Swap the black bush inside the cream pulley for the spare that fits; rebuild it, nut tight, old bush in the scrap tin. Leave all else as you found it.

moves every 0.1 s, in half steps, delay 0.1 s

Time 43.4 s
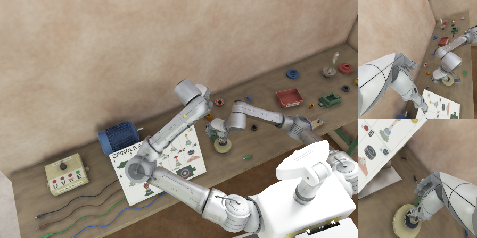C553 R532857489500600500426500567042t514524633i525582635m506583635r489544571e633833483 L512768468500600500465500406104t509510633i525388635m506387635r489387631e453777402

R529500487t499495501
R531500496
R530502505
R528502514
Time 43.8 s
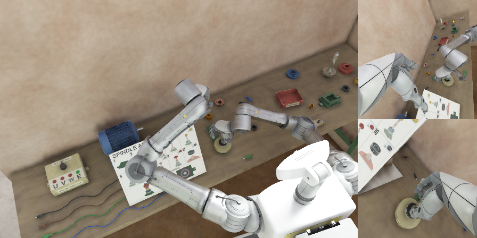C553 R538857488500600500426500568047t513519634i525582635m506583635r489544571e639834484 L512768469500600500465500406104t509510633i525388635m506387635r489387631e453777402

R521500519
R513500525
R505502526e504502500
hold
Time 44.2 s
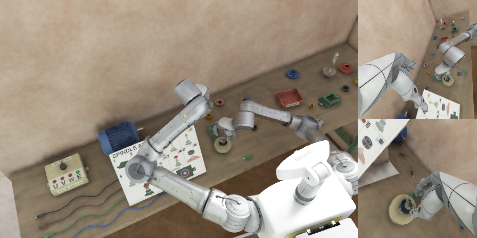C553 R540857493500600500426500567047t513519634i525582635m506583635r489544571e642833484 L512768469500600500465500406104t509510633i525388635m506387635r489387631e453777402

R502500504
hold
hold
R509502496t500503500i500499500m500499500
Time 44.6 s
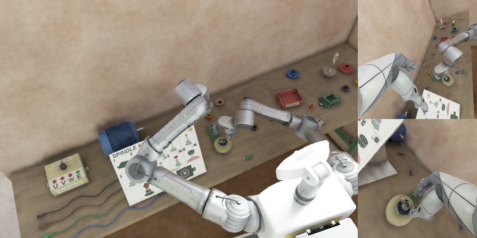C553 R540857494500600500426500567047t513519634i525582635m506583635r489544571e642834484 L512768469500600500465500406104t509510633i525388635m506387635r489387631e453777402

R516502491t501506500i500495500m500496500
R514506483t501509500i500492500m500492500
R507512475t502510500i500490500m500490500
R500516470t502511500i500489500m500489500
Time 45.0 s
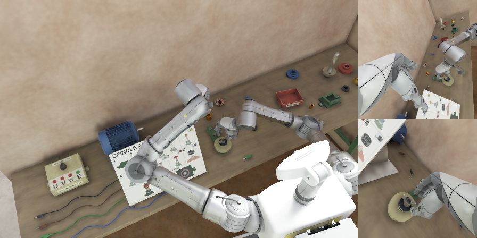C553 R542858491500600500426500567031t515528634i525574635m506575635r489544571e644835484 L512768469500600500465500406104t509510633i525388635m506387635r489387631e453777402

R499514472t501509500i500490500m500489500
R501508482t500507498i500497499m500497499r500500499
Rt501517494i499492497m500494497r500500497
Rt503527488i498485494m500490494
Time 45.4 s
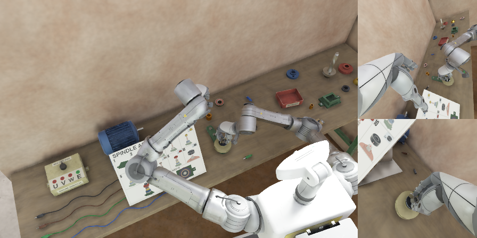C553 R542859487500600500426500568015t516537633i525569635m506566634r489544570e643836483 L512768469500600500465500406104t509510633i525388635m506387635r489387631e453777402

R501502497t503527488i498482494m500488495r500500497
Rt502524490i497483494r500500497
Rt502526489i497482494m499488495r500500497
Rt502526489r500501497
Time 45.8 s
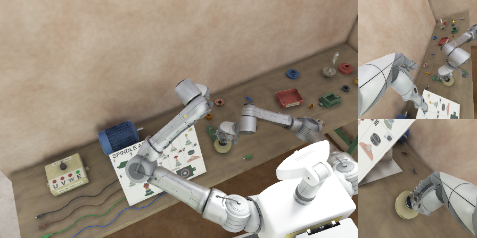C553 R542859487500600500426500568012t517538633i526568635m507566634r489544566e643836483 L512768469500600500465500406104t509510633i525388635m506387635r489387631e453777402

Rt502526489r500501497
Rt502526489r500501497
Rt502524490i496483494m500490495r500501497
R500500496t502523490i497484494
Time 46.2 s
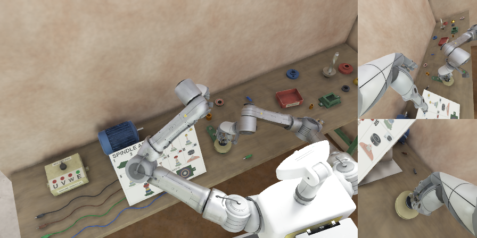C553 R542859487500600500426500568012t517538633i526568635m506565634r489545562e643836483 L512768469500600500465500406104t509510633i525388635m506387635r489387631e453777402

R500496496t501523491m500491496r500501498 L504504498
R503478497t501522491r500501499 L510522502
R508462499t501522491e496484506 L518544506
R539470505500506500500t501518493i497486495m500493497e526492504 L526570511500502500500
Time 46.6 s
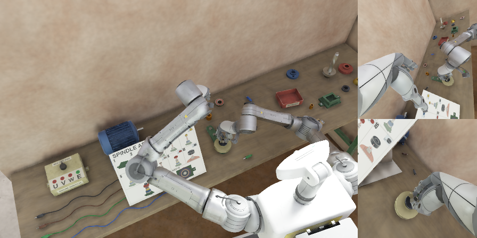C553 R543855487500600500426500568011t517538633i527568635m506564633r489546560e643834484 L513773470500600500465500406104t509510633i525388635m506387635r489387631e453779403

R573494514500512500500t500513496i497489496m500497498e561504500 L534590518
R596514522500514500500t500512496e587512496 L538602523
R605526523500516500500t500515495i497487496m500496498e597516489 L540604522500502500500
R605530523500516500500t501519493i497486495m500495497e601516481 L538604518
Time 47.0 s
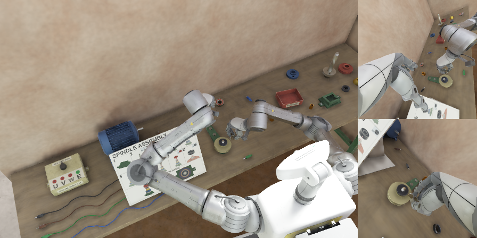C553 R561856491500600500433500574012t516537633i526568635m506564633r489546560e659836483 L520793474500600500464500407104t509510633i525388635m506387635r489387631e453792405

R604534521500516500500t501524490i497484494m500492496e600514475 L538604518500502500500
R597544519499514498500t501520492i497485494m500494497e593516469 L536604519
R586556518499512498500t500515495i497487496m500496499 L537606521
R553564512500508500500t500515495m500496498 L536604519500502500500
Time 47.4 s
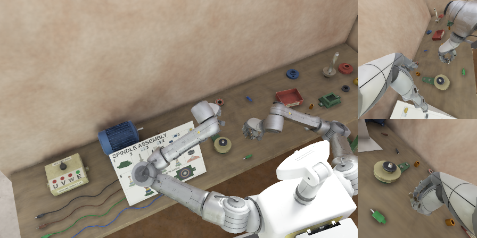C553 R581865496500600500441500581012t517538633i526568635m506564633r489546560e680840476 L528815479500600500463500407104t509510633i525388635m506387635r489387631e456806408

R523564503500504500500t500515495 L536604519
R504550498t500515495 L536604519502502499500
R499530498t500515495 L535604520
R499514498t500515495 L534600518502502499500
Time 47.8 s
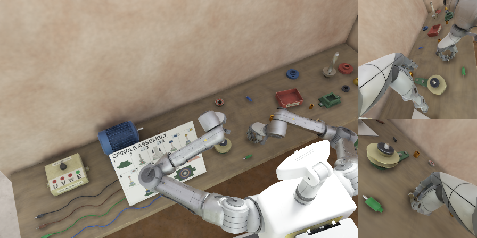C553 R584876496500600500443500582012t516537633i526568635m506564633r489546560e684844472 L536837484500600500462500408104t509510633i525388635m506387635r489387631e461821411

R501504497t500515495 L533594516
Rt500514495m501497499 L528574514
Rt499514495 L519552509
Rt499514495 L508528503
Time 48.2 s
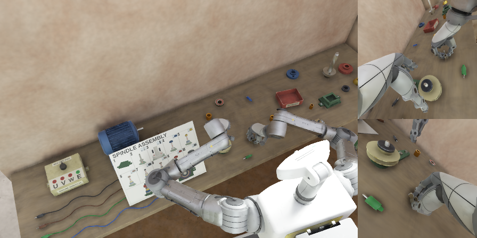C553 R584876496500600500443500582012t516537633i525568635m507564634r489546560e684844472 L542853487500600500461500408104t509510633i525388635m506387635r489387631e466832412

Rt499514495 L502510499
Rt499514495
Rt499514495
Rt499514495
Rt499514495
Rt499514495
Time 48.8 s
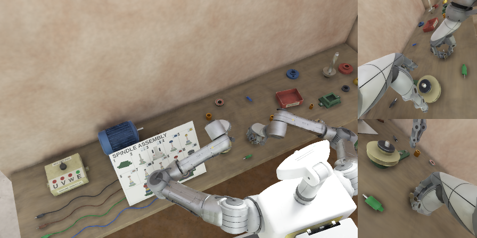C553 R584876496500600500443500582012t516537633i525568635m507564634r489546560e684844472 L542854487500600500461500408104t509510633i525388635m506387635r489387631e466833411

Rt499514495
Rt499514495
Rt499514495
Rt499514495 L499502498
R499500498t499514495
Rt499514495e495506498
R499502498t499514495
Rt499514495
Rt499514495
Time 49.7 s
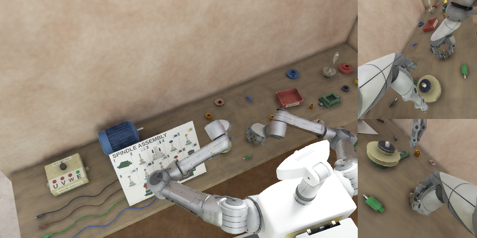C553 R583876496500600500443500582012t516537633i525568635m507564634r489546560e684845472 L542854487500600500461500408104t509510633i525388635m506387635r489387631e466833411

Rt499507498i499493498m500498499 L501512497
Rt500501500i500500501m500501500 L501534497
Rt500499500i500501500 L503552497
Rm500501500 L501558497
Rt500499500i500501499m500501500 L501554497
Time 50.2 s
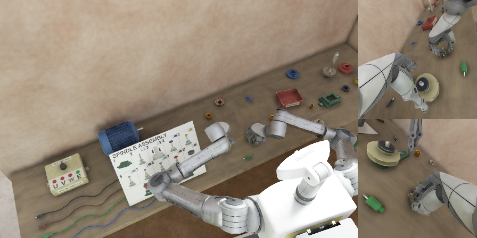C553 R583876496500600500443500582015t516535634i526569636m507565634r489546560e684845472 L542861487500600500461500408104t509510633i525388635m506387635r489387631e467838408

Rm500502500 L501546497
R501490497t499495500i500505500m500505500 L501532497
R501474497t499491500i500508500m500510501r500498505 L502516499
R500458500t498489500i500509500m500511501r500499506
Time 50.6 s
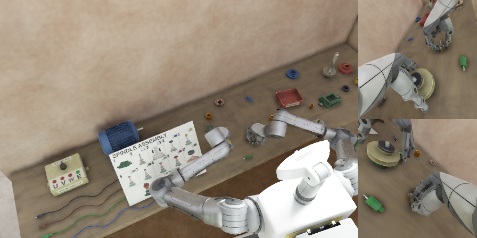C553 R584875496500600500443500582022t516532634i526572635m507569634r489546560e684844473 L542870487500600500461500408104t509510633i525388635m506387635r489387631e468842406

R500448500m500509501r500499506
R499446498t499495501r500499506 L499500498
R501454497e489480515
R501470497t500499500r500499503
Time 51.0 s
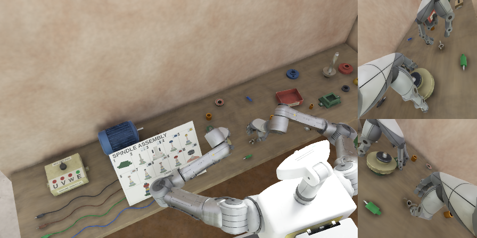C553 R583864496500600500443500582041t514522634i526580635m507579635r489544569e682838477 L542870487500600500461500408104t509510633i525388635m506387635r489387631e468842406

R501488497
Rr500500501
hold
hold
Rt499496500i500504500m500504500 Lt500497501i500503501m500503500r500503500
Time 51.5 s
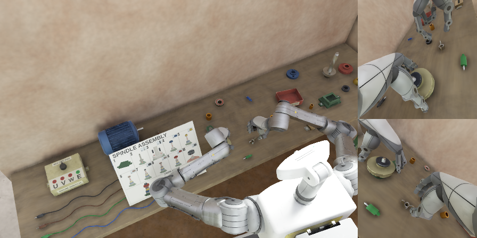C553 R584861496500600500443500582041t514522634i526580635m507579635r489544571e682838477 L542870487500600500461500408104t509510633i525388635m506387635r489387631e468842406

Rt499493500i500507500m500508500 Lt501495501i500505501m500505500r500505500
Rt498490500i500510500m500510500 Lm500505500r500505500
Rt498490500i500510500m500510500 Lt501496500i500503500m500505500r500505500
Lt501497499i500503499m500505500r500505500
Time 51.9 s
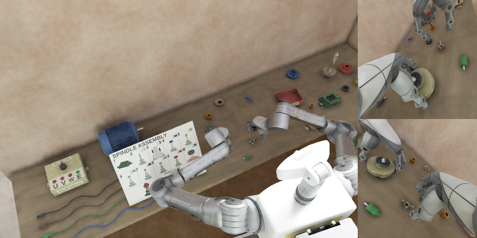C553 R584861496500600500443500582062t512512634i526590635m507590635r489544571e682838477 L542870487500600500461500408095t510504634i525393636m506393635r489393631e468842406

Lt501497500m500505500r500505500
Lt501496500i500504500m500505500r500505500
Rt500499500 Lt501495500i500505500m500505500r500505500
Li500506500m500505500r500505500
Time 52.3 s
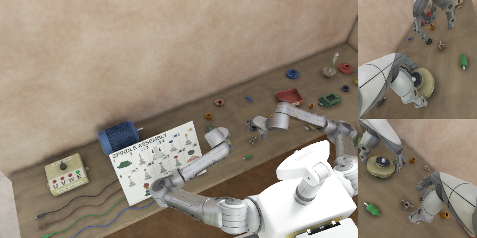C553 R584861496500600500443500582068t512509634i526593635m507593635r489544571e682838477 L542870487500600500461500408085t510500634i525398636m506400635r489399631e468842406

Lt500501500m500505500r500505500
Lt500493501m500502500r500504500
Lt501478501i499510501m500504500
R499500498 Lt502464498i499517501m500508500
Lt502462496i499519500m500510499
R497500497499502503500 L502490499t502464496i499521500m500511499r500506500
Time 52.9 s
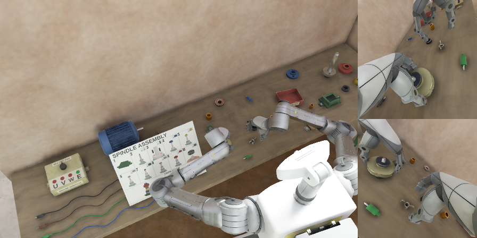C553 R583861496500600500443500582069t512508634i526593635m507593635r489544571e682837477 L542870487500600500461500408079t511496634i525400635m506401636r489404631e468842406

R490500496496504510500 L502472499t502465496m500512499
R481498495491506519500 L502452499t502465496i498522500
R473496494488510527500 L501442497t502465496
R468496492487512531500 L499434498t502464496i498521500
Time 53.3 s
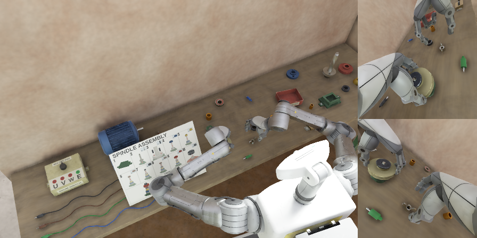C553 R580861496490599495446499584069t512508634i526593635m507593635r489544571e681841475 L542864487500600500461500408079t511496634i526401636m506402636r489406631e467838408

R464498491485514532500e491546473 L500432500t502464496
R463498490484514535500e487552469 L493434509t502464496
R463500490484514535500 L479438528t502464496
R464500491486512534500 L467442545t501464496
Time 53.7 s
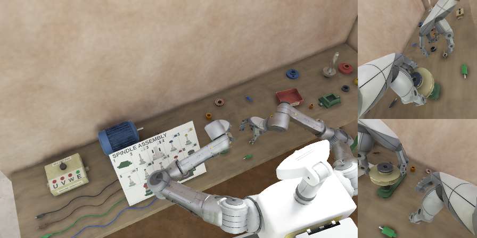C553 R571860494466593486455496589069t512508634i526593635m507593635r489544571e679851469 L541851489500600500461500408079t511496634i526401636m506402636r488406631e466830413

R462498492486512534500 L459444557t501464496i497521500
R463498490486514534500 L456448560t501464496
R463500490486514534500 L456450560t501464496r501505500
R464500487486514534500e476554454 L456450560t501464496
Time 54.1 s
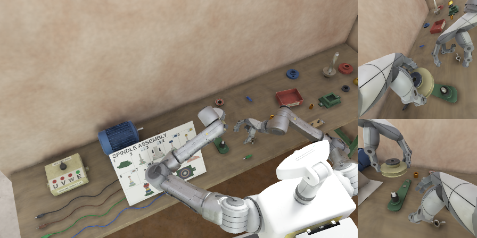C553 R562858492443580481465497594069t512508634i526593635m507593635r489544571e676861462 L532840501500600499461500408079t511496634i525401636m506402636r488406631e465821418

R465500489486512534500e473554451 L457450562t501464496
R470500491488510529500 L457450562501498502500t501464496
R477500492492508521500 L456450560t501464496
R487500495495506513500 L456448560t501464496
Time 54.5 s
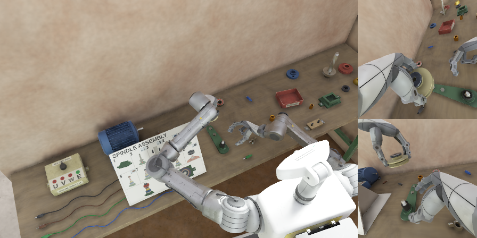C553 R554858491426564480473499596069t512508634i526593635m507593635r489544571e672870454 L522831515500600499461499408079t511496634i525401636m506402636r489406631e468812424

L458450559t501464496
L463456551t501464496
L471464539t501464496
L482476523503498501500t501464496
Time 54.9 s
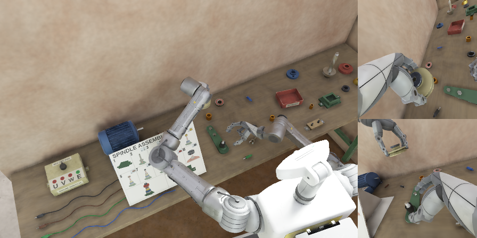C553 R553857490423560480475500597069t512508634i526593635m507593635r489544571e671871452 L513822527500600499461499408079t511496634i525401636m506402636r489406631e472805430

Lt501464496
L502494499t501464496
Lt501464496
Lt501464496
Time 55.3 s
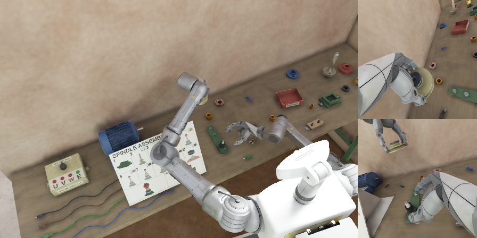C553 R553857490423560480475500597069t512508634i526593635m507593635r489544571e671871452 L512820529500600500462500408079t511496634i525401636m506402636r489406631e472804431

Lt501464496
Lt500464496
Lt500464496
Lt500464496
Lt500464496
Lt500464496
Lt500464496
R498502496t500502500i500498500m500498500 Lt500464496
R491510495t501505500i500494500m500495500 Lt500464496
R482520493t501508500i500491500m500492500 Lt500464496
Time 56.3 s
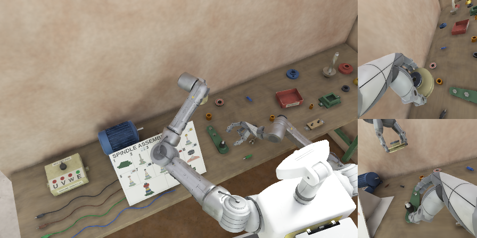C553 R552858490423560480474500597065t512510634i526591635m507591635r489544571e671871452 L512820529500600500462500408079t511496634i525401636m506402636r489406631e472804430

R476526490t502510500i500490500m500490500 Lt500464496
R474528489t502511500i500490500m500489500 Lt500464496
R475530491t502510500i500489500m500489500 Lt500464496
R475530491t501509500i500489500m500489500 Lt500464496
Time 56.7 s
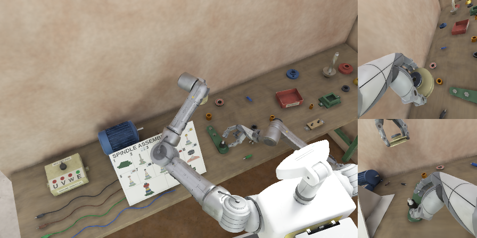C553 R546864489423560480474500597039t514523634i526578635m507578635r489544571e667874450 L512820529500600500462500408079t511496634i525401636m506402636r489406631e472804430

R476526490t501509500i500489500m500489500 Lt500464496
R482522493t501509500i500495500m500496500e481512486 Lt500464496
R491512493t500503500i500497500m500496500e487508490 Lt500464496
Rt500503499i499496499m500498499 Lt500464496
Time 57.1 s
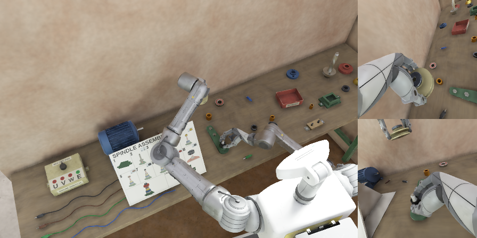C553 R542868487423560480474500597022t515531634i526569636m507570635r489544571e663876448 L512820529500600500462500408079t511496634i525401636m506402636r489406631e472804430

Rt501515495i498490497m499490496r500500498 Lt499464496
Rt502526491i498486495m499485494r500500497 Lt499464496
Rt502527490i498486495m499485494r500500497 Lt499464496
Rt502527490i498486495r500500497 Lt499464496
